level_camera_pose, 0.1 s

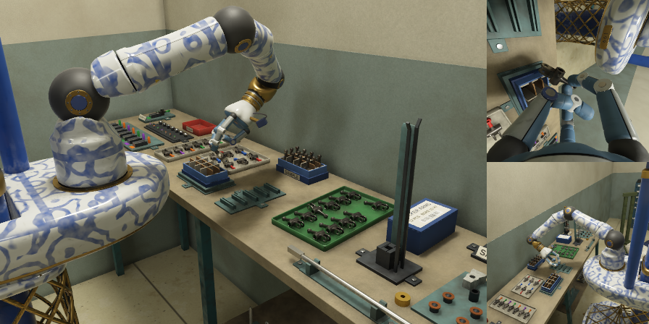R -89 409 1147, -62 64 -44, -74 -67 6, 15, tips 0 28 100, 9 3 143, -8 3 143. Base. Camera 539, -1 37 93, 100 4 0
R478602537438564456426433506015t500500500i500500500m500500500 B500500500

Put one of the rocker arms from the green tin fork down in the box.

R470601541435559451443420480000i492500496m509499496
